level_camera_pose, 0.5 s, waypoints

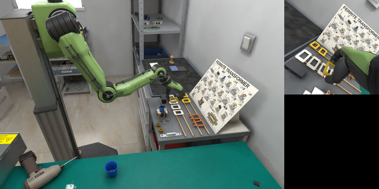R 186 593 871, 2 100 -2, 98 -2 18, 48, tips 15 15 124, 24 77 125, 6 77 126, -10 37 63. Base. Camera 1519, 0 54 84, 100 1 0
R546648468502600498598498518048t500500500i500500500m500500500r500500500 B500500500

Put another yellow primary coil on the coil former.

R546648467502600499598498518033t501511499i500495499m500494499 B500500442
